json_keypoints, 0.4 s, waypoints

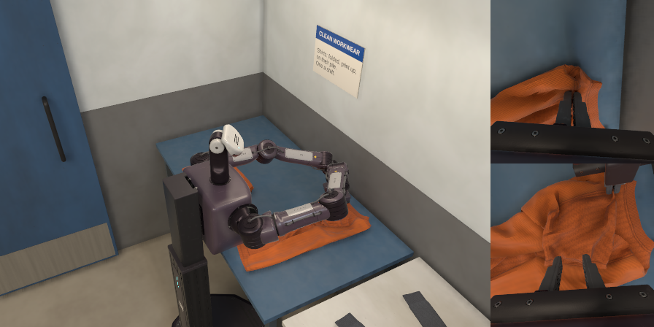R 594 -63 891, 9 19 -98, 96 -28 3, 31. L 720 35 821, 22 -26 -94, 90 -33 30, 3. Base. Camera -459 -1181 2237, 38 72 -58, 88 -48 -1
{"right": {"points": [582.9, -86.2, 1008.1, 569.3, -55.9, 890.0, 618.1, -70.3, 891.7]}, "left": {"points": [693.1, 65.8, 934.2, 729.9, 31.1, 824.8, 709.2, 38.6, 817.9]}, "base": [0.0, 0.0, 0.000]}

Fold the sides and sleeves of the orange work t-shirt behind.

{"right": {"points": [516.5, -54.5, 1017.9, 496.2, -21.6, 900.4, 555.5, -29.5, 903.2]}, "left": {"points": [693.3, 65.8, 933.3, 731.4, 30.6, 824.4, 708.4, 38.9, 816.6]}, "base": [0.2, 0.0, 0.000]}
